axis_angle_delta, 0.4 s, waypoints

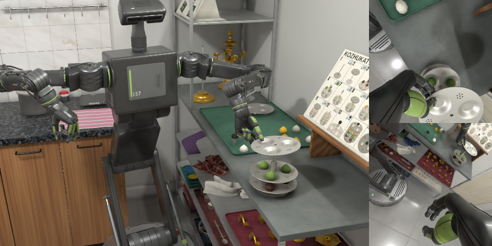R 278 -379 223, -7 -22 -97, 26 94 -23, 18, tips 15 31 124, 23 63 126, 6 63 125, -10 40 66, -21 39 60. L 503 292 173, 94 8 -34, 35 -7 94, 0, tips 16 -43 122, 24 -54 125, 5 -54 124, -10 -43 56, -22 -42 51. Base. Camera 1650 -538 800, -84 38 -37, 42 91 -1

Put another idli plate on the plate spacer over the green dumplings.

right position: 0.0 0.0 0.0; gripper: 1.7; thumb: 0.0 0.1 0.0; middle: 0.0 0.0 0.0; ring: 0.0 0.0 0.0; little: 0.0 0.0 0.0
left position: 0.3 -0.1 -0.8; rotation: 0.37 -0.42 -0.83 0.2; thumb: 0.1 -2.2 -1.2; index: -0.2 1.2 -0.5; middle: 0.0 0.9 -0.4; ring: 0.0 0.1 0.0; little: 0.1 0.0 0.0
base: 0.0 0.0 0.0
